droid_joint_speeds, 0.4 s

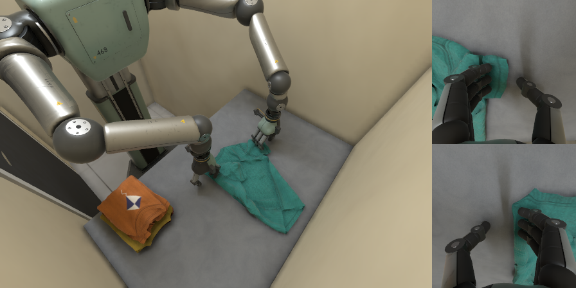R joints 79 12 -106 81 -71 -11 72, 530 -46 23, 5 -3 -100, 6 100 -3, 49, tips 0 -34 145, 23 33 146, 0 33 146, -23 33 147. L joints 85 31 -116 67 -58 8 20, 620 261 22, 2 -6 -100, 34 94 -5, 45, tips 0 32 145, 23 -30 147, 0 -30 147, -23 -30 147. Torso joints 789. Base. Camera 805 -291 785, -37 43 -82, 77 64 -2

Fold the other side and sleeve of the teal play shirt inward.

[0.00, 0.00, 0.00, -0.01, 0.00, 0.00, 0.00, 0.60, 0.000, 0.000, 0.000, 0.000, 0.000, 0.000, 0.000, 0.003, 0.000, 0.000, 0.000, 0.000, -0.03, -0.01, 0.00, -0.03, 0.02, 0.00, -0.01, 0.65, 0.000, 0.000, 0.000, 0.000, 0.000, 0.000, 0.000, 0.000, 0.000, 0.000, 0.000, 0.000, 0.000, 0.000, 0.000, 0.000]
